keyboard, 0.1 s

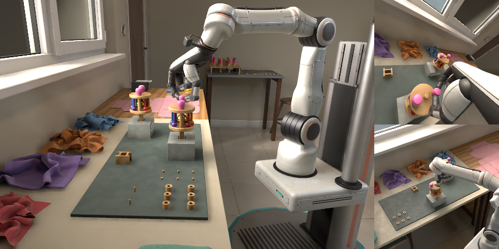R -10 221 967, -1 100 -1, -66 0 75, 9, tips 24 44 155, 25 85 157, 9 64 89, -14 60 80, -31 59 72. Base. Camera 410, 0 30 95, 100 -1 0

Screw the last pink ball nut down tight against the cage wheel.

> e2 x9 thumb -1 -2 0 index 0 1 0 ring 0 0 -1
